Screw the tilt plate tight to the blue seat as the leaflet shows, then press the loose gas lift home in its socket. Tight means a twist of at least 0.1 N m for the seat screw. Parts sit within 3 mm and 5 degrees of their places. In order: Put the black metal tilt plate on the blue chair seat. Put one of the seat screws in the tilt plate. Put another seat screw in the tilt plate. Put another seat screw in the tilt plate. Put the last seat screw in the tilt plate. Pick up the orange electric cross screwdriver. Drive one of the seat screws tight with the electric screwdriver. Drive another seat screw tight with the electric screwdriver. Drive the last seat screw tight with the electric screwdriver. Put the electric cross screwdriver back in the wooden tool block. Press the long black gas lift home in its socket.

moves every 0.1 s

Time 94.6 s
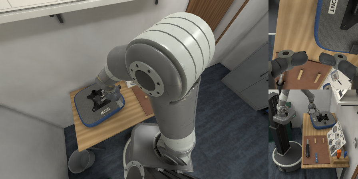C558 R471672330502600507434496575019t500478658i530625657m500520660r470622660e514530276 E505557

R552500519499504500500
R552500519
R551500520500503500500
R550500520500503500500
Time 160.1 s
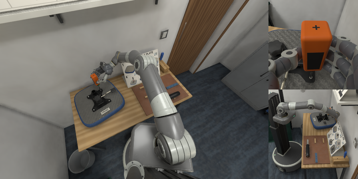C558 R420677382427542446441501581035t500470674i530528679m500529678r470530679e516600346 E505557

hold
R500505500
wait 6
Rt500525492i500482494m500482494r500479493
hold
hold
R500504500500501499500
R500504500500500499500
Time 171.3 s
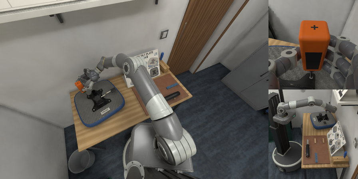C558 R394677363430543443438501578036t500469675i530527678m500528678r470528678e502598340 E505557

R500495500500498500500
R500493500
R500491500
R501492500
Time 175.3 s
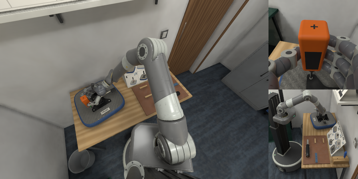C558 R414675330426542447442501581035t500469675i530527678m500528678r470528678e519571335 E505557

R501508500
hold
hold
hold
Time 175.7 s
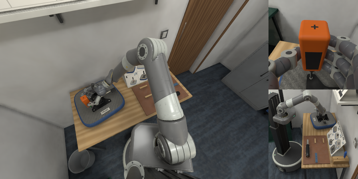C558 R414676330426542447442501581035t500469675i530527678m500528678r470528678e519571335 E505557

hold
hold
hold
hold
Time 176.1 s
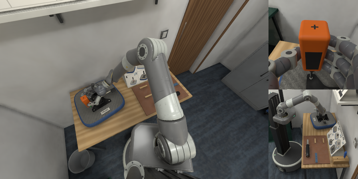C558 R414676330426542447442501581035t500469675i530527678m500528678r470528678e519571335 E505557

hold
hold
hold
R501506499
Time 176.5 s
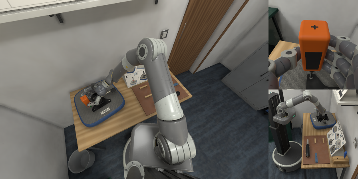C558 R414676330426542447442501581035t500469675i530527678m500528678r470528678e519571335 E505557

hold
hold
R500506500
hold
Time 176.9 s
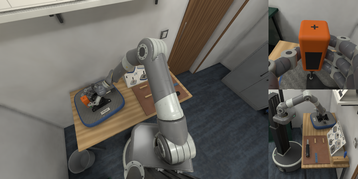C558 R414676330426542447442501581035t500469675i530527678m500528678r470528678e519571335 E505557

hold
hold
hold
hold
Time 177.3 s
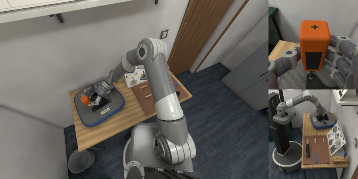C558 R414677330427542447442501581035t500469675i530527678m500528678r470528678e519571335 E505557

hold
R501505500
hold
hold
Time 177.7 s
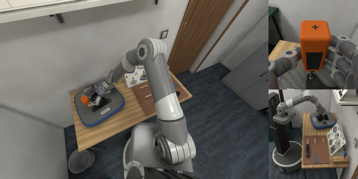C558 R414677330427542446441501581035t500470674i530528678m500529678r470529678e519572336 E505557

hold
R500505500t500527491i500483495m500483495r500481494
hold
hold
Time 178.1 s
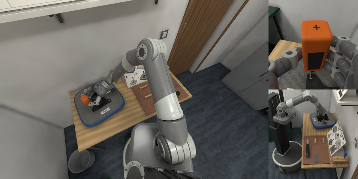C558 R414677330427542446440500580035t500471674i530528678m500529678r470530679e519572336 E505557

hold
hold
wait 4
R500504500500500498500
R500502500500498498500
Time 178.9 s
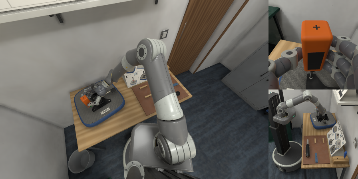C558 R414677330428542445439501580035t500471674i530528679m500529678r470530679e518572335 E505557

R500501500500497499500
R500500500500497499500
R500498500500497499500
R501496500
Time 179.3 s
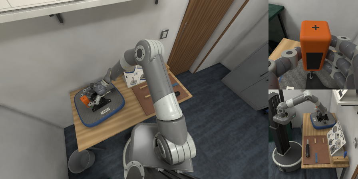C558 R415676330432543441435501576036t500470675i530528678m500529678r470530678e517573335 E505557

R501493500500499500500
R501491500
R501493501
R502495501
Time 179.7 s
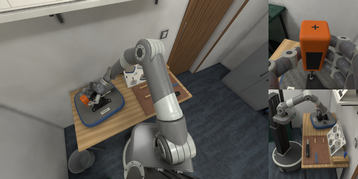C558 R415674330432543440434501575036t500470675i530528678m500529678r470529678e517571335 E505557

R505492501
R515487501499501500500
R524483503500502500500
R534481507500503500500
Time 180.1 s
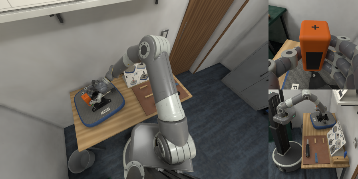C558 R421669331431543442436501577036t500470675i530528678m500529678r470529678e522566332 E505557

R540481510500503500500
R540487518500503500500
R536495525499503500500
R529503532499502500500e513506507
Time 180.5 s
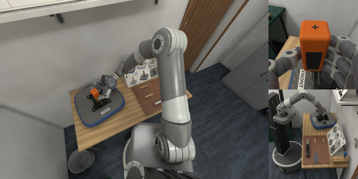C558 R437663339428543446440501580036t500470675i530528678m500529678r470529678e534559330 E505557

R523509535500502500500e508513512
R516512529500502500500e506516513
R511512521e504515511
R505509511500501500500e501510507
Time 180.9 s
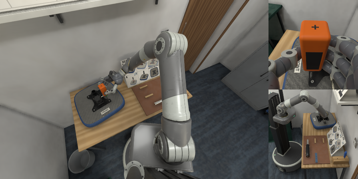C558 R445668351427543448442501582036t500470675i530528678m500529678r470529678e537566335 E505557

R501506504
hold
hold
hold
R500502499
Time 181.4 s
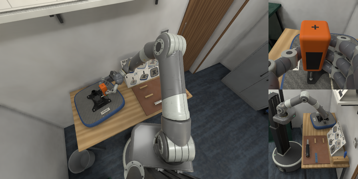C558 R445670352426543448443501582036t500470675i530528678m500529678r470529678e537567336 E505557

R500505499
R500508499
R500508500
R500507500
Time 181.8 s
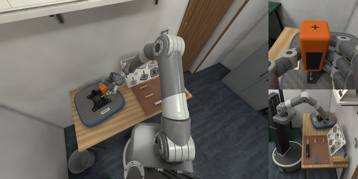C558 R445673352426543448443501582036t500470675i530528678m500529678r470529678e536569337 E505557

R500505500
R500504500
R501504500
R501503500
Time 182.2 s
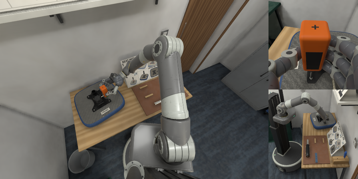C558 R445675352426543448443501582036t500470675i530528678m500529678r470529678e536571338 E505557

R501504500
R501506500
R501507500
R501508500
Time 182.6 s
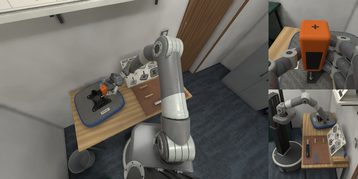C558 R445676352426542448443501582036t500470675i530528678m500528678r470529678e536571339 E505557

hold
R501508500t500528489i500484495m500484495r500483495
hold
hold
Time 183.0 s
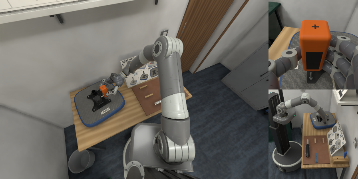C558 R445676353426542448443501582035t500470675i530528678m500528678r470529678e536571339 E505557

R501508499
hold
hold
R500508500
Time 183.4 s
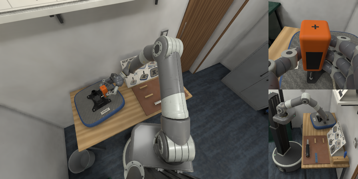C558 R445676352426542448443501582035t500470675i530528678m500529678r470529678e536572339 E505557

hold
hold
hold
hold
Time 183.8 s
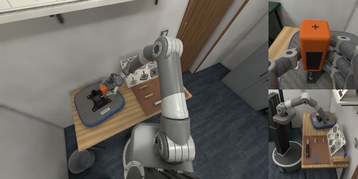C558 R445676353426542448443501582035t500470675i530528678m500529678r470529678e536572339 E505557

hold
hold
hold
hold
